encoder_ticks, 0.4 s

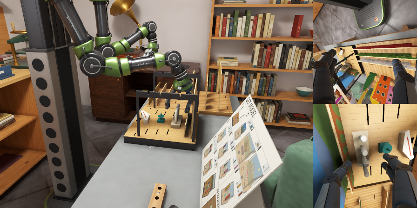R joints -21 13 85 -11 -68 -157, 550 -48 93, -15 1 -99, -99 0 15, 74, tips 0 -42 152, 12 51 152, -12 48 152. L joints 47 -7 125 7 -106 -151, 317 379 201, 0 -56 -83, 36 77 -53, 126, tips 0 75 146, 12 -74 147, -12 -75 147. Torso joints 734. Base. Camera 658 -1084 529, -19 91 -38, 98 20 0
1805,2195,3012,1921,1271,263,74,0,-42,152,12,51,152,-12,48,152,2586,1966,3469,2132,845,325,126,0,75,146,12,-74,147,-12,-75,147,734,0,0,2048

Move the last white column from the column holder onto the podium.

1808,2202,2999,1922,1279,262,126,0,-92,137,12,74,147,-12,73,147,2580,1969,3465,2129,846,329,126,0,75,146,12,-74,147,-12,-74,147,734,0,0,2048
